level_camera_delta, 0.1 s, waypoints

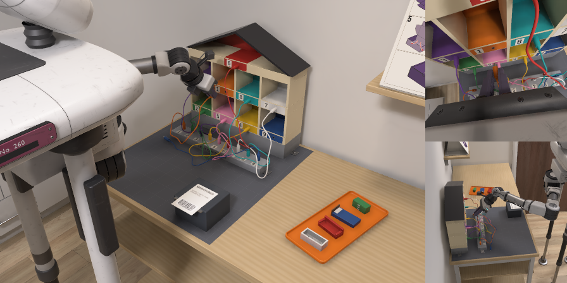R -14 658 1350, 42 74 52, 77 0 -63, 10. Base. Camera 865, -1 53 85, 100 2 0

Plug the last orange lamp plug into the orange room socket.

R510507511500501500490 B500500500
